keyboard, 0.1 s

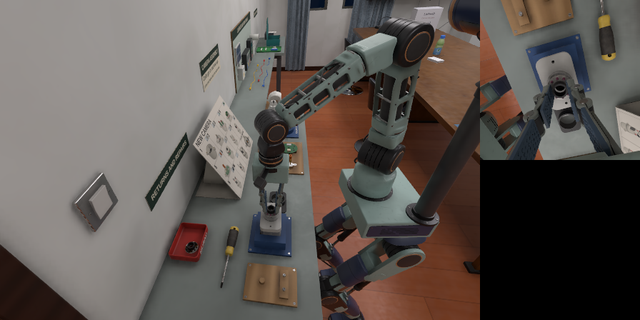R 54 580 511, 1 100 0, -99 1 16, 25. Base. Camera 731, -4 61 79, 100 7 0

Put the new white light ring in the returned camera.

> f2 x3
